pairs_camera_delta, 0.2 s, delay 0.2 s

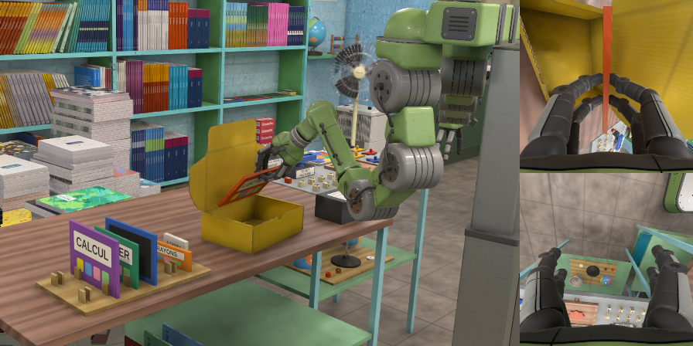R 662 -68 2423, -4 97 25, -55 18 -82, 126, tips 18 -74 147, 18 74 147, -18 74 147, -18 -74 147. L 11 -3 1925, -60 57 56, -55 -80 22, 3, tips 18 8 146, 18 -10 146, -18 -10 146, -18 8 146. Base. Camera 675, 4 -97 -25

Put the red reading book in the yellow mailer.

R: position x=+0 y=+0 z=+0 rotation rx=+0.1 ry=+0.0 rz=+0.0 | L: position x=-11 y=+65 z=+24 grip=-2 thumb thumb_x=+0 thumb_y=-22 thumb_z=-12 index index_x=+0 index_y=+32 index_z=-19 middle middle_x=+0 middle_y=+31 middle_z=-19 ring ring_x=+0 ring_y=-30 ring_z=-19 | base forward=+0 left=+0 turn_left=+0.0
